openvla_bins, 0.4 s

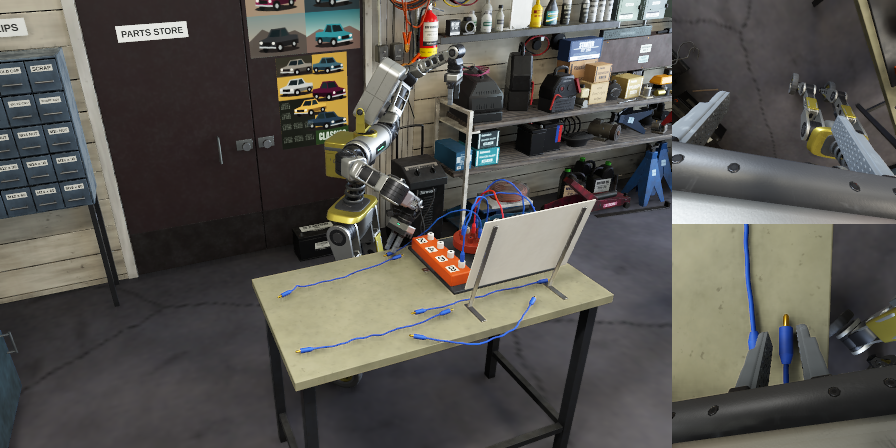R 226 101 2255, -44 89 10, -56 -36 75, 28. L 534 -568 2474, 4 89 45, -42 42 -80, 110. Base. Camera 1151, -4 -89 -45

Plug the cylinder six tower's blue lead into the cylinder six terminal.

128 137 132 129 129 126 64 128 128 128 128 128 128 255 128 128 128
